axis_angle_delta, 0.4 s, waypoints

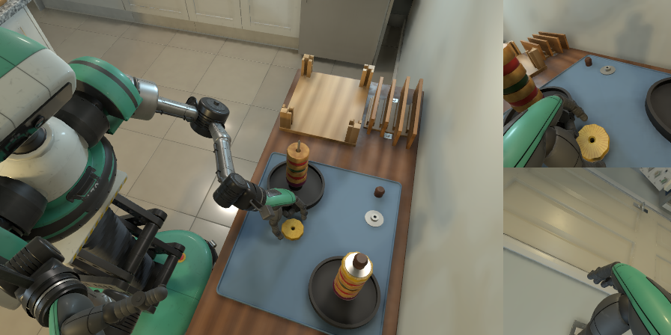R 505 -250 460, 93 32 17, 34 -93 -11, 96, tips 15 -12 123, 21 106 124, 4 106 125, -13 107 122, -28 104 102. L 562 137 34, 36 -21 -91, -51 -86 0, 44, tips 15 -6 124, 16 -88 125, 6 -44 74, -10 -40 66, -22 -39 59. Base. Camera 641 -253 855, -24 53 -82, 94 34 -6

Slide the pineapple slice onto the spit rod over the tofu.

right position: 0.0 0.0 -0.1; rotation: 0.59 0.78 -0.22 0.3
left position: 0.0 0.0 -1.4; rotation: -0.60 -0.14 -0.79 0.5; gripper: 4.3; thumb: 0.0 -0.2 0.0; index: 0.0 0.2 0.0; middle: 0.0 0.0 -0.1; ring: 0.0 0.0 0.0; little: 0.0 0.0 0.0
base: 0.0 0.0 0.0
